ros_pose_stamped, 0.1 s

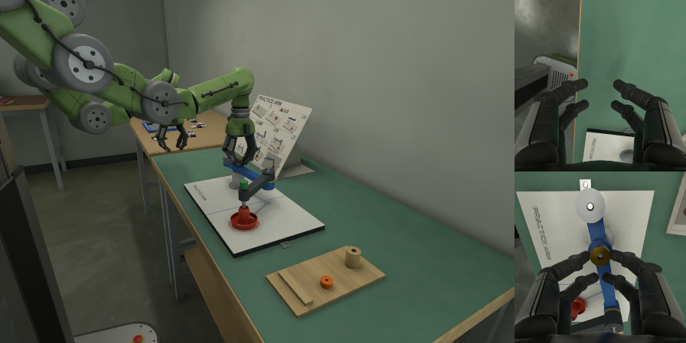R 558 110 118, 0 0 -100, 98 19 0, 26, tips 18 -21 147, 18 21 147, -18 10 143, -18 -10 143. L 353 386 99, -1 1 -100, 95 30 -1, 36, tips 18 26 146, 18 -26 146, -18 -26 147, -18 26 147. Base. Camera 311 -795 461, 30 88 -38, 95 -31 2
right_pose: {position: {x: 0.5578, y: 0.1101, z: 0.1181}, orientation: {x: -0.636, y: -0.772, z: 0.000, w: 0.001}}
right_gripper: {position: 0.0258}
right_thumb: {thumb_x: 0.0180, thumb_y: -0.0207, thumb_z: 0.1471}
right_index: {index_x: 0.0184, index_y: 0.0212, index_z: 0.1474}
right_middle: {middle_x: -0.0184, middle_y: 0.0100, middle_z: 0.1434}
right_ring: {ring_x: -0.0184, ring_y: -0.0103, ring_z: 0.1434}
left_pose: {position: {x: 0.3531, y: 0.3863, z: 0.0992}, orientation: {x: -0.592, y: -0.806, z: 0.000, w: 0.004}}
left_gripper: {position: 0.0357}
left_thumb: {thumb_x: 0.0184, thumb_y: 0.0259, thumb_z: 0.1464}
left_index: {index_x: 0.0184, index_y: -0.0258, index_z: 0.1465}
left_middle: {middle_x: -0.0184, middle_y: -0.0256, middle_z: 0.1465}
left_ring: {ring_x: -0.0184, ring_y: 0.0256, ring_z: 0.1466}
base: {forward: 0.0000, left: 0.0000, turn_left: 0.000}

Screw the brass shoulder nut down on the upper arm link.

right_pose: {position: {x: 0.5571, y: 0.1098, z: 0.1184}, orientation: {x: -0.647, y: -0.762, z: 0.000, w: 0.001}}
right_gripper: {position: 0.0288}
right_thumb: {thumb_x: 0.0180, thumb_y: -0.0221, thumb_z: 0.1470}
right_index: {index_x: 0.0184, index_y: 0.0232, index_z: 0.1474}
right_middle: {middle_x: -0.0184, middle_y: 0.0130, middle_z: 0.1434}
right_ring: {ring_x: -0.0184, ring_y: -0.0133, ring_z: 0.1434}
left_pose: {position: {x: 0.3531, y: 0.3861, z: 0.0994}, orientation: {x: -0.592, y: -0.806, z: -0.001, w: 0.004}}
left_thumb: {thumb_x: 0.0184, thumb_y: 0.0251, thumb_z: 0.1463}
left_index: {index_x: 0.0184, index_y: -0.0261, index_z: 0.1464}
left_middle: {middle_x: -0.0184, middle_y: -0.0254, middle_z: 0.1464}
left_ring: {ring_x: -0.0184, ring_y: 0.0255, ring_z: 0.1467}
base: {forward: 0.0001, left: 0.0001, turn_left: 0.000}
